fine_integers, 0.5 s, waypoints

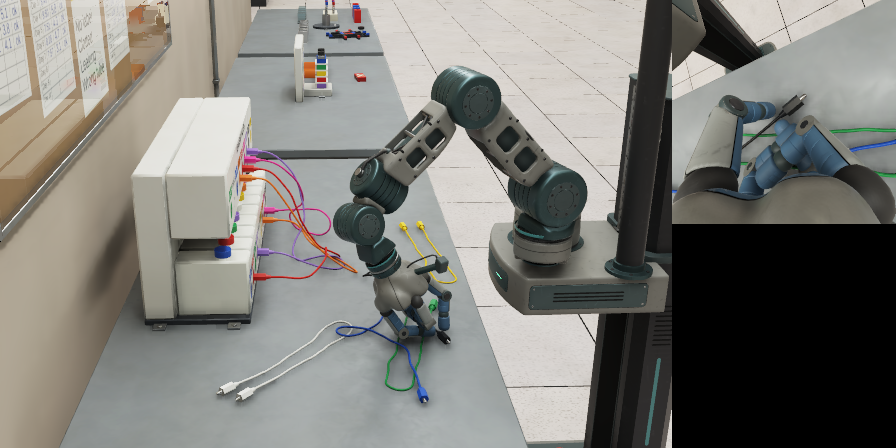R 341 276 6, -51 -6 -86, 79 37 -49, 6, tips 0 -29 157, -23 0 94, 0 -4 147, 16 0 122. Base. Camera 565 1698 789, -3 -93 -37, -100 4 -1
34119,27643,647,-14981,-22379,4799,575,0,-2852,15738,-2282,0,9388,0,-377,14670,1588,0,12248,0,0,0

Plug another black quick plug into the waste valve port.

34122,27658,334,-14983,-22400,4789,35,0,-2121,15601,-2290,0,9682,0,-463,14735,1936,0,11680,2,0,-2
